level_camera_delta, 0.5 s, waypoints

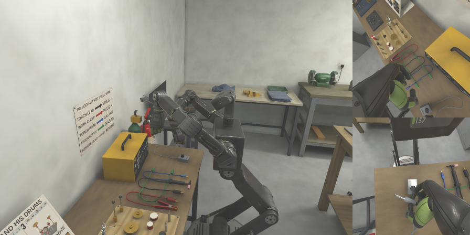R 22 813 1527, -17 82 55, 57 53 -63, 2, tips 18 34 106, 19 58 108, 7 45 62, -10 43 55, -22 42 50. L -113 616 1295, 7 84 54, 25 -54 80, 15, tips 17 -26 106, 17 -68 108, 6 -43 74, -10 -40 66, -21 -39 60. Base. Camera 947, 0 38 92, 100 -1 0

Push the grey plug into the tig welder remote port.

R461493481504422506498t501508496i502489494m500500500r500500500l501500500 L499529479518424504501t500500500i500500500m500500501l500500500 B500500500
